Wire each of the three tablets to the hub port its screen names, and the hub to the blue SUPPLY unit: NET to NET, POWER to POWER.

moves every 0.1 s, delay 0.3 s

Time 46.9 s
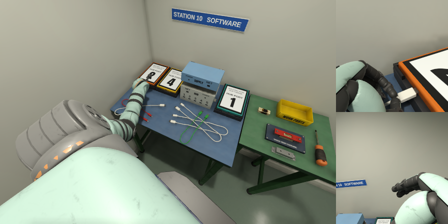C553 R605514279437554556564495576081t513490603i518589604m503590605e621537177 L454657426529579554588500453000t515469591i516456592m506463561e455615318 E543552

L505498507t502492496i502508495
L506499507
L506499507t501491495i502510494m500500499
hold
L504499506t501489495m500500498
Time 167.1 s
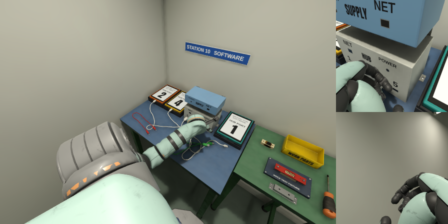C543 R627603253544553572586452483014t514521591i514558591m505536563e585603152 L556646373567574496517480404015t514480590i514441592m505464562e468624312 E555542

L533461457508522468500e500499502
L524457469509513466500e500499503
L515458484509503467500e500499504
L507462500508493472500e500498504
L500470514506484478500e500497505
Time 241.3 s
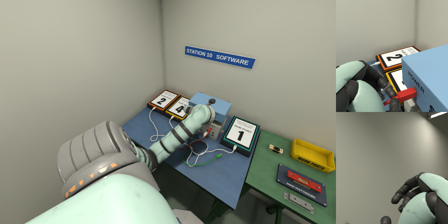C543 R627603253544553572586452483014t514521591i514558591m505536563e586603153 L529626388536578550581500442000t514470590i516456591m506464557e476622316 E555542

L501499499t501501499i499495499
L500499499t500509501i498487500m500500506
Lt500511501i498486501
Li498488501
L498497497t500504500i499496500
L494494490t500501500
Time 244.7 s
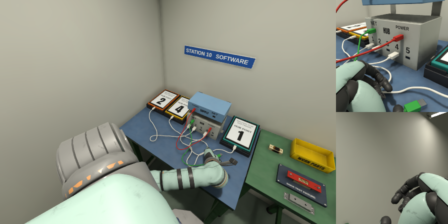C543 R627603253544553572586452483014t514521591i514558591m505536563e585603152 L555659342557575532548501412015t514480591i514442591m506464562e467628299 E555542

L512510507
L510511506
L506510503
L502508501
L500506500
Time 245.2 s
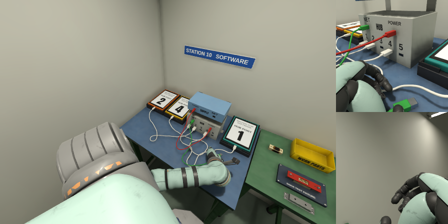C543 R627603253544553572586452483014t514521591i514558591m505536563e584603152 L559662345557575532548501412015t514480591i514442591m506464562e471627301 E555542

L499504500
L499502500
hold
hold
hold
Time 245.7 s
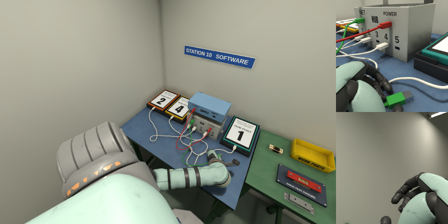C543 R627603253544553572586452483014t514521591i514558591m505536563e585603152 L561667345557575532548501412015t514480591i514442591m506464562e474627301 E555542

Lt501495500i501505500
hold
Li500505500
Lt500498500i500505500
Lt500498500i501505500
Lt500498500i501505500
Lt500501500i500501500
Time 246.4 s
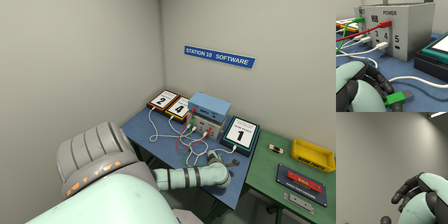C543 R627603253544553572586452483014t514521591i514558591m505536563e585603152 L561667345557575532548501412008t515475591i515447592m506464562e474627301 E555542

Lt500493496i501508496m500500499
Lt502483490i503515489m500500498
Lt503477485i505520484m500500497
L499496500t503478486
L499493500t503476485i505522483m500500497
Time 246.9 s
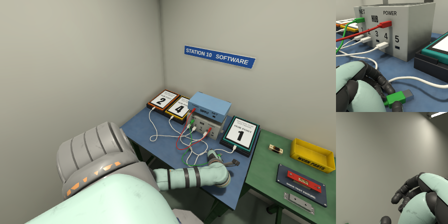C543 R627603253544553572586452483014t514521591i514558591m505536563e585603152 L561667345557575532548501412004t515474591i515451592m506464562e474627301 E555542

L499489500
L499485500m500500497
L499487500
hold
Lm500500498
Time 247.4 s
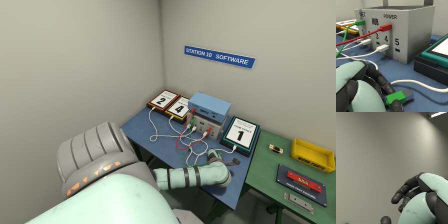C543 R627603253544553572586452483014t514521591i514558591m505536563e585603152 L561664345557575532548501412003t515473591i515451592m506464557e473627301 E555542

hold
hold
L498488501500498499500m500499499
L496477502500496499500
L494470504500494500500e504498506
L491465505500491501500e506497511
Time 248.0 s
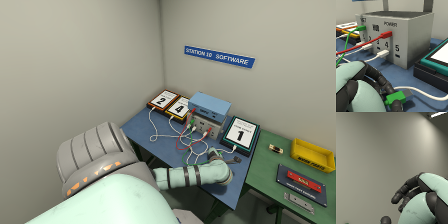C543 R627603253544553572586452483014t514521591i514558591m505536563e584603152 L561661345557575532548501413003t515473591i515451592m506463554e473627301 E555542

L487460507501489501500e507497509
L483458509501488500500e507499502
L480459512501488500500e508499499
L478462516501487501500e508497508
L481468524501487501500e510495512
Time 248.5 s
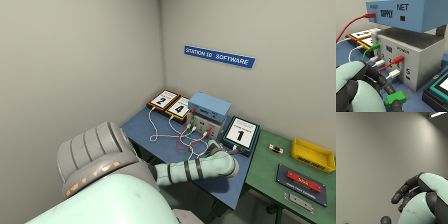C543 R627603253544553572586452483014t514521591i514558591m505536563e584603152 L556642348551575541561501421004t515473591i515451592m506463553e476626304 E555542

L486475531501488500500e513495511
L496485531501491500500e516495509
L505494528501494501500e517494510
L508498522e513493512
L507499515
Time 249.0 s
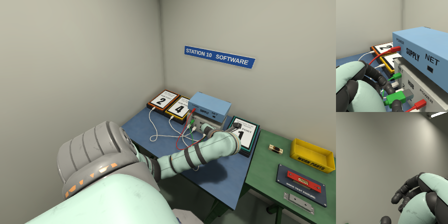C543 R627603253544553572586452483014t514521591i514558591m505536563e585603152 L546626361541575552577502437004t515473591i515451592m506463553e482624309 E555542

L503499507
L500499502
L499499500
hold
hold
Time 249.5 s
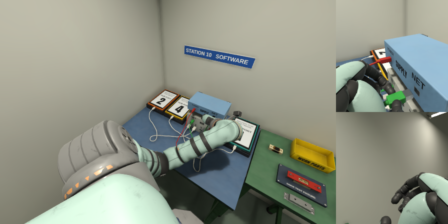C543 R626603253544553572586452483014t514521591i514558591m505536563e584603152 L550625370538575554580503440004t515473591i515451592m506463553e486621313 E555542

hold
L501498501
L502498502
L502498503
L501498502
L501499502
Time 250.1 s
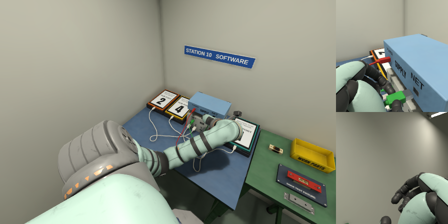C543 R626603253544553572586452483014t514521591i514558591m505536563e584603152 L550625371538575554580503439004t515473591i515451592m506463553e486621314 E555542

L501499502
L501498502
hold
L500498501
hold
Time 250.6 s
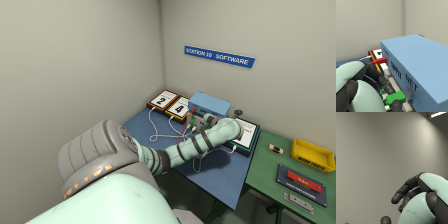C543 R626603253544553572586452483014t514521591i514558591m505536563e584603152 L551625372538575554580503439004t515473591i515451592m506463553e487620314 E555542

hold
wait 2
L500499501t503475482i506524480m500500499
L501499502t504473480i506525478
L502499503t504473479
L502499504i507525477
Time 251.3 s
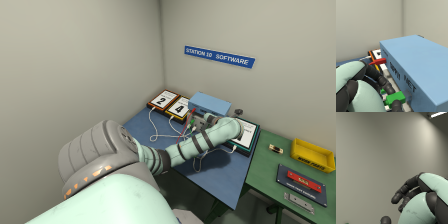C543 R627603253544553572586452483014t514521591i514558591m505536563e585603152 L552625373538575554580503439004t515473591i515451592m506463553e488620315 E555542

L502499504
L503499505
L503499506
L504499506
hold
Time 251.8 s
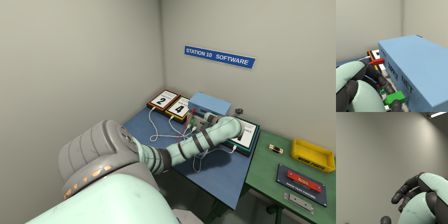C543 R627603253544553572586452483014t514521591i514558591m505536563e585603153 L553625374538575554580503439004t515473591i515451592m506463552e489620316 E555542

hold
hold
hold
L502499504
hold
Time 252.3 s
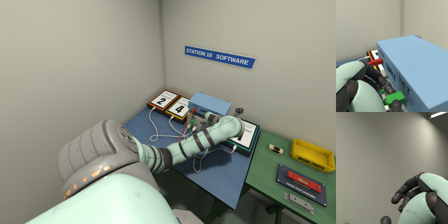C543 R627603253544553572586452483014t514521591i514558591m505536563e585603153 L554625375538575554580503440003t515473591i515451592m506463552e490619317 E555542

L503499505
L504500506
hold
hold
hold
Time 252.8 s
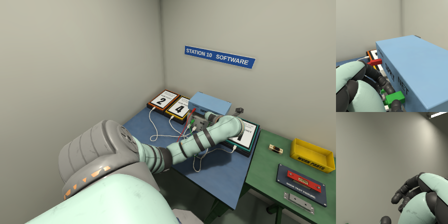C543 R627603253544553572586452483014t514521591i514558591m505536563e585603153 L554625375538575554580503440003t514473591i515451592m506463552e490619317 E555542

L501500503t502485491i503515491
L500500501t501500500i500501500
L500500501t500501500i500499500
L500499501500500500500t500502500i500498500
L499499500t500502500i500498500
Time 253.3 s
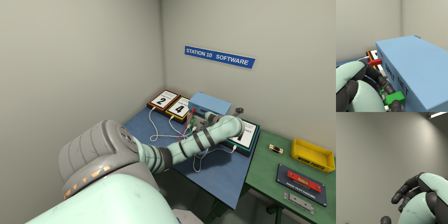C543 R627603253544553572586452483014t514521591i514558591m505536563e585603153 L554625375538575554580503440004t514473591i515451592m506463552e489619317 E555542

L498498498t500503500i500497500
L493495492t500506500i499492499m500501504
L488491485500501500500i499494499m500501506
L485490482501506501500t500502500m500501506
L484491481502511502500m500500505
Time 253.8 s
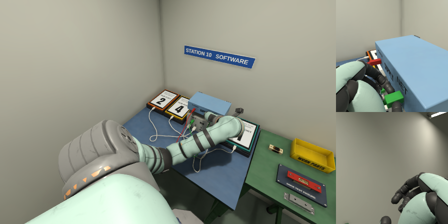C543 R626603253544553572586452483014t514521591i514558591m505536563e584603152 L552625373538575554580503439010t514477591i515446592m506463553e488620315 E555542

L482492481503514502500m499500504e467506499
L481494480503516502500
L480496480503517503500
L480497480503517502500
L480499480503517502500
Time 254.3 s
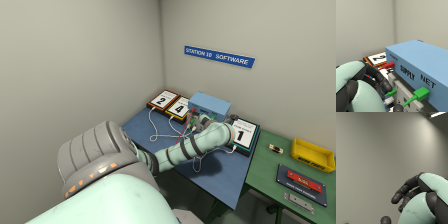C543 R626603253544553572586452483014t514521591i514558591m505536563e584603152 L545621364546574549567507426014t514479591i514442591m505464561e477623312 E555542

L479501480503516502500
L479504480503516501500m500500501
L479506481504517501500
L480507482504517501500
L480510482503517500500
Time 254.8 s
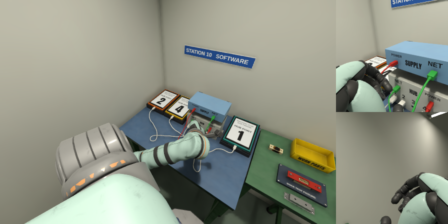C543 R627603253544553572586452483014t514521591i514558591m505536563e585603152 L533621351558573536537515408014t514479591i514442591m505464562e447620312 E555542

L481512483503517500500
L483513483504516500500
L486514485504515500500
L489515487503514500500
L494514489502510500500
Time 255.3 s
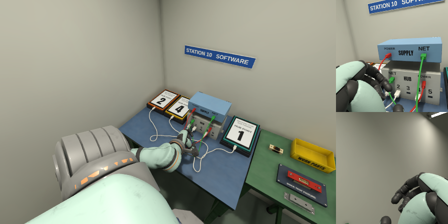C543 R627603253544553572586452483014t514521591i514558591m505536563e585603152 L523628341566572521506523403014t514479591i514442591m505464562e421606311 E555542

L497512491501506500500
L499506495500503500500
hold
hold
hold
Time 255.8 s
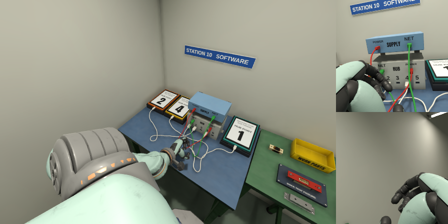C543 R627603253544553572586452483014t514521591i514558591m505536563e585603152 L520635335569571512490526404014t514479591i514442591m505464562e414599310 E555542

hold
hold
hold
hold
hold
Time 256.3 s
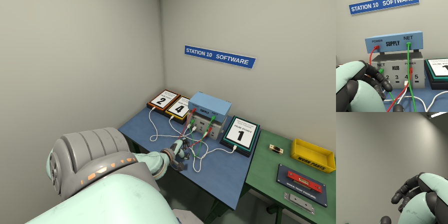C543 R627603253544553572586452483014t514521591i514558591m505536563e585603152 L520635335569571512490526404014t514479591i514442591m505464562e414599310 E555542

hold
hold
hold
hold
hold
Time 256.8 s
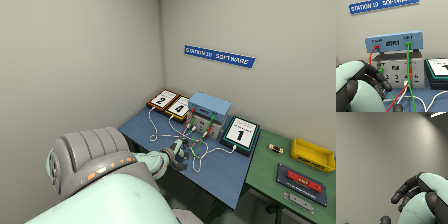C543 R627603253544553572586452483014t514521591i514558591m505536563e585603152 L520635335569571512490526404014t514479591i514442591m505464562e414599310 E555542

done
